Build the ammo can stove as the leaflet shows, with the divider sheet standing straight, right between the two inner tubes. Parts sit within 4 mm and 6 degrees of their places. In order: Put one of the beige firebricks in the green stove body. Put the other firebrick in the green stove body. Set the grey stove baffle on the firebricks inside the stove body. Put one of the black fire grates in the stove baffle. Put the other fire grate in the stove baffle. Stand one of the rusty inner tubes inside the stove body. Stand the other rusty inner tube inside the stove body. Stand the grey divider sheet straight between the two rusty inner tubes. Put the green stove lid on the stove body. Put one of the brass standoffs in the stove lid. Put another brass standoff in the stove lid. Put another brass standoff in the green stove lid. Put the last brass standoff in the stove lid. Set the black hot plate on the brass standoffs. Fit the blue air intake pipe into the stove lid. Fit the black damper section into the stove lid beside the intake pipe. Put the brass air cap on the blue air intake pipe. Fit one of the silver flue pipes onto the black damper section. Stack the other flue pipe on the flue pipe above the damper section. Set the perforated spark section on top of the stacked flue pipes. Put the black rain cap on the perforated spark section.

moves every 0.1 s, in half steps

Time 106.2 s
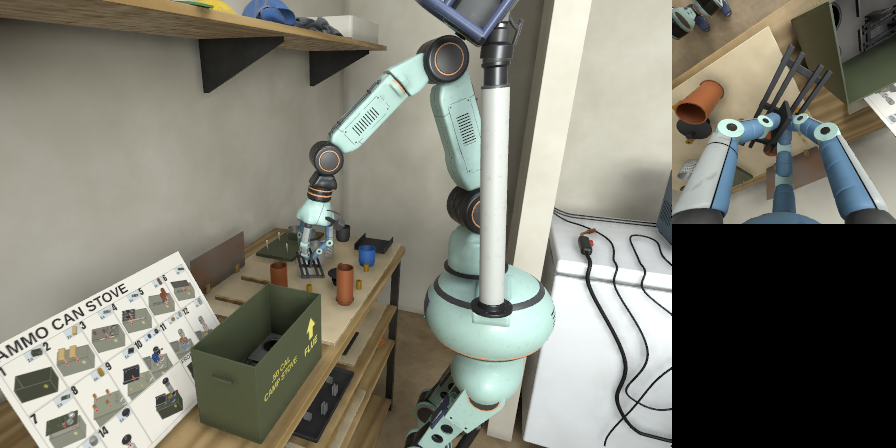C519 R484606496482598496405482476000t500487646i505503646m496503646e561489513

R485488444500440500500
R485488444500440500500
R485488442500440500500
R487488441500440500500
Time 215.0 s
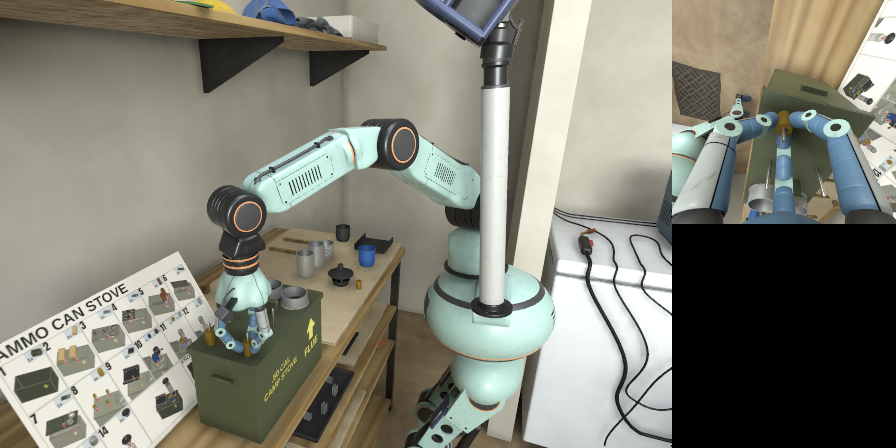C519 R463612412501600501420500560012t500485646i513508646m489506646e527530466

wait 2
Rt500505497i493496496m507496496
Rt500502499i498499499m502499499
Rt500499500i501501500m499501500
Rt500497500i503502500m497502500
Rt500495500i504503500m494503500
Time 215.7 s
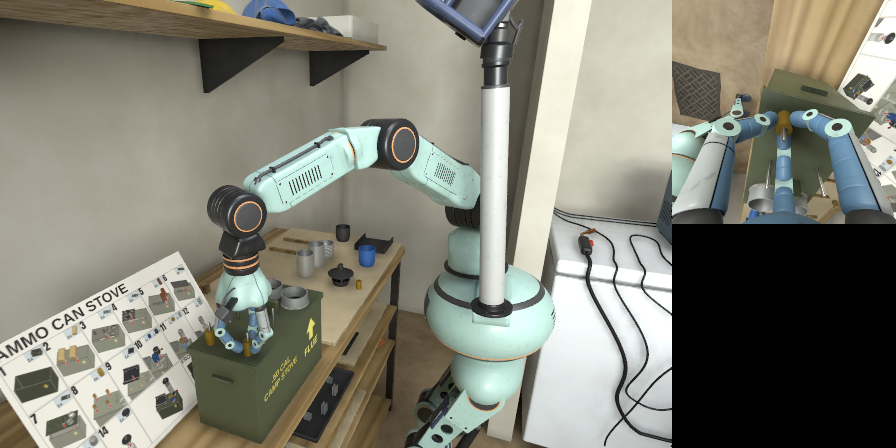C519 R463612412501600501420500560016t500483646i515509646m488507646e527530466

Rt500494500i505503500m492504500
Rt500496500i503502500m495503500
hold
R500498500t500500501
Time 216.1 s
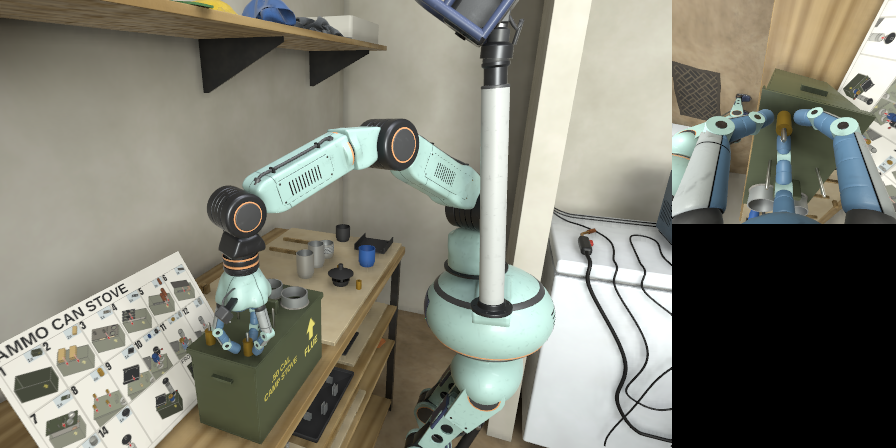C519 R463612412501600501420500560027t500478646i519511646m481511646e527530466

R500490500
R500480500
R500472500
R500470500i500500501
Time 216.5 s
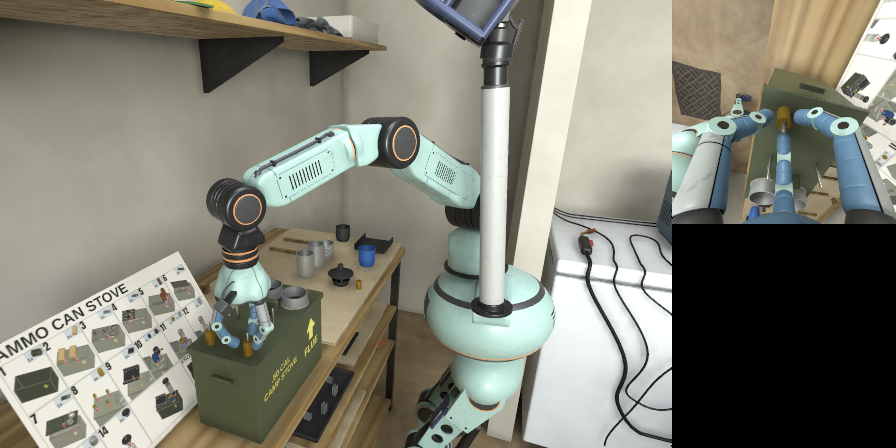C519 R463608412501600501420500560027t500478647i519511646m481511646e527529466

R500472500
R500478500
hold
R502498499
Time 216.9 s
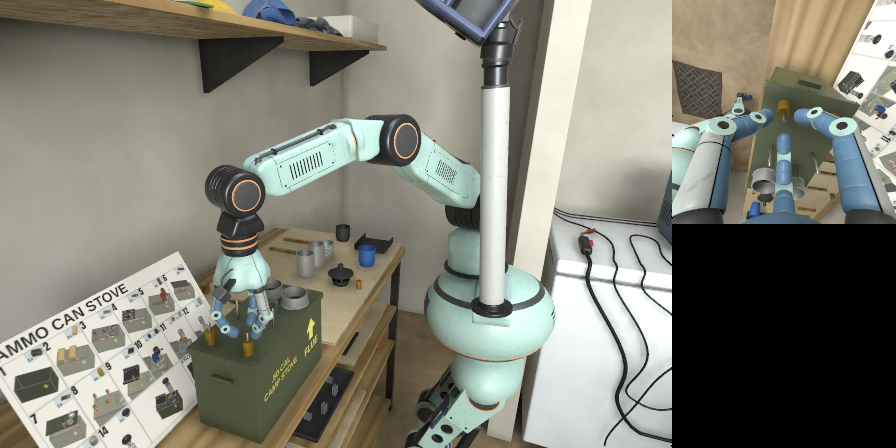C519 R463604412501600501420500560027t500478647i519511647m481511646e528528466

hold
R500500500
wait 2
R501498502t500499500i501500500m499500500
R507482510t500497500i503501500m497502500
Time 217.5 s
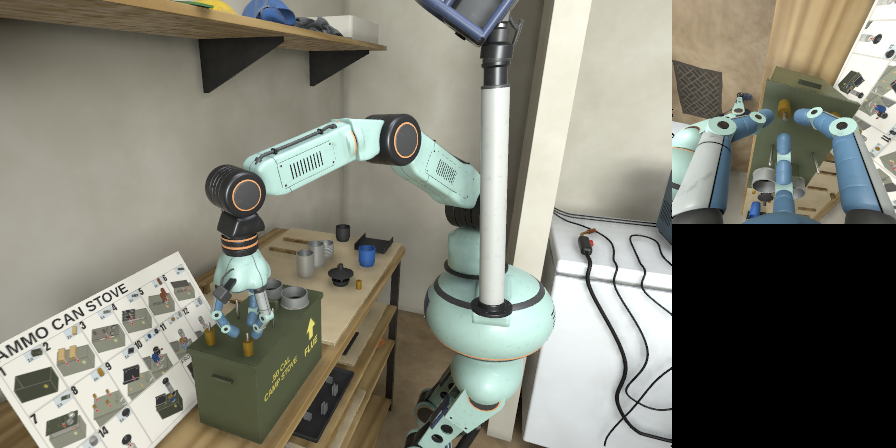C519 R463603412501600502420500560028t500478647i519511647m481511646e528528467

R515468523500498500500
R525464549
R531470574500498500500
R533484595500496500500
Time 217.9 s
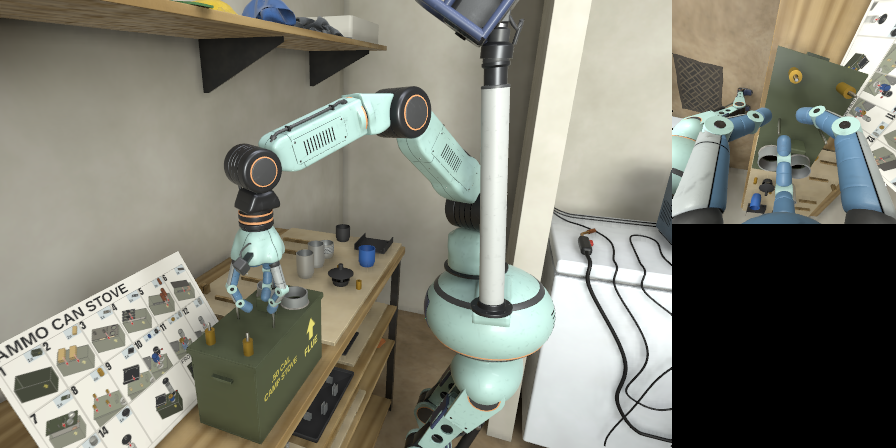C519 R469596424500600501419500558033t500475647i522512647m478513646e534515475

R533498603500494500500
R532510605500494500500
R530516606500494500500
R527520605
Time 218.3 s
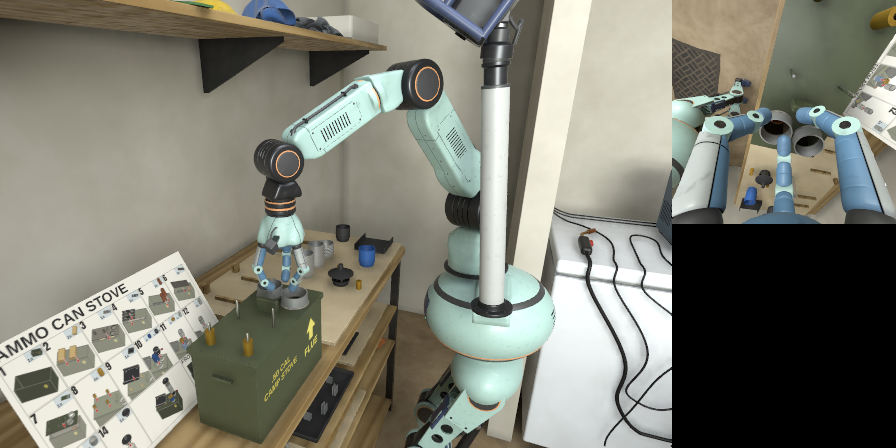C519 R475599448500600500416500554034t500475647i522512647m478513646e542502490

R527522605501496498500
R527522603501494498500
R527522603502494499500
R527522603502494499500
